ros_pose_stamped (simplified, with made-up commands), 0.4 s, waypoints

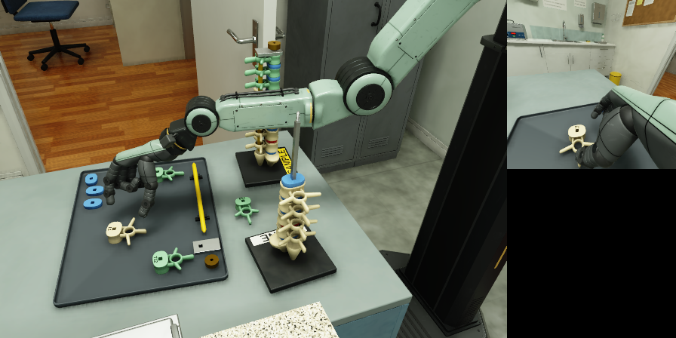R 812 -119 77, 37 36 -86, 74 -67 4, 44, tips 20 12 149, 20 100 150, 8 52 90, -14 48 80. Base. Camera 766 610 686, -26 -75 -60, -95 32 0
pose: {position: {x: 0.8118, y: -0.1194, z: 0.0773}, orientation: {x: -0.879, y: -0.394, z: -0.251, w: 0.091}}
gripper: {position: 0.0444}
thumb: {thumb_x: 0.0197, thumb_y: 0.0125, thumb_z: 0.1489}
index: {index_x: 0.0197, index_y: 0.0995, index_z: 0.1498}
middle: {middle_x: 0.0079, middle_y: 0.0524, middle_z: 0.0896}
ring: {ring_x: -0.0136, ring_y: 0.0484, ring_z: 0.0795}
base: {forward: 0.0000, left: 0.0000, turn_left: 0.000}

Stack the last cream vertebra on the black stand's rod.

pose: {position: {x: 0.8364, y: -0.0986, z: 0.0506}, orientation: {x: -0.877, y: -0.400, z: -0.248, w: 0.097}}
gripper: {position: 0.0445}
thumb: {thumb_x: 0.0197, thumb_y: 0.0122, thumb_z: 0.1489}
index: {index_x: 0.0197, index_y: 0.0992, index_z: 0.1498}
middle: {middle_x: 0.0079, middle_y: 0.0524, middle_z: 0.0904}
ring: {ring_x: -0.0136, ring_y: 0.0476, ring_z: 0.0795}
